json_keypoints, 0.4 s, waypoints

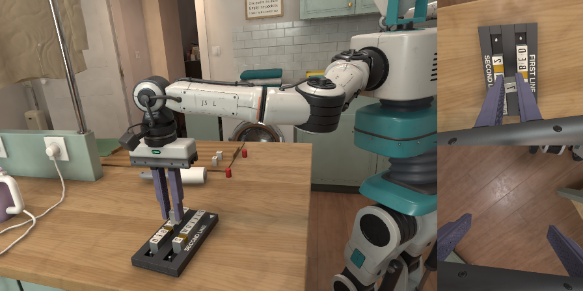R 374 -343 174, 0 0 -100, 0 100 0, 128. L 46 756 83, 0 -1 -100, 71 70 0, 19. Base. Camera -518 904 433, 85 -41 -34, -46 -89 -8
{"right": {"points": [373.7, -342.9, 294.2, 373.7, -416.8, 174.2, 373.8, -268.8, 174.2]}, "left": {"points": [46.1, 757.7, 202.9, 60.3, 770.1, 82.8, 32.5, 742.9, 83.0]}, "base": [0.0, 0.0, 0.000]}

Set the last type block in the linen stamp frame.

{"right": {"points": [373.7, -342.9, 294.0, 373.7, -416.9, 174.0, 373.8, -268.9, 174.0]}, "left": {"points": [-3.8, 783.2, 193.2, 3.9, 789.8, 73.2, -11.4, 776.9, 73.2]}}
